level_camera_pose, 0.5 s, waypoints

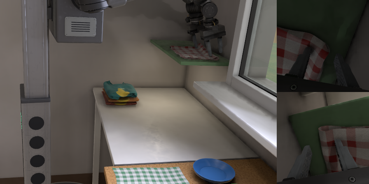R 399 289 1536, 30 95 6, -93 31 -20, 45. L 360 289 1708, 30 95 6, 93 -30 20, 45. Base. Camera 1386, 3 32 95, 100 -8 0
R600572634530595506407531480045 L590572677530595506593470520045 B500500500

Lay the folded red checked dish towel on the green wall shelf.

R598560634531595506407532480045 L589560676530595506593469520045
